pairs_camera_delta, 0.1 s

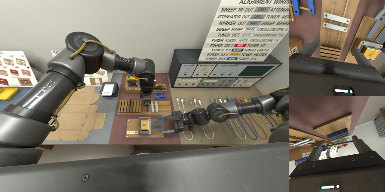R 125 179 609, -81 34 47, -7 75 -66, 95. L 19 45 670, 3 59 81, 0 81 -59, 110. Base. Head -4 54. Camera 673, 0 -59 -81

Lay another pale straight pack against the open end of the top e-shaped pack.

R: position x=-7 y=+14 z=+11 rotation rx=+5.0 ry=-2.5 rz=-2.5 grip=-11 | L: position x=+27 y=+7 z=+30 rotation rx=+0.5 ry=-1.2 rz=+0.9
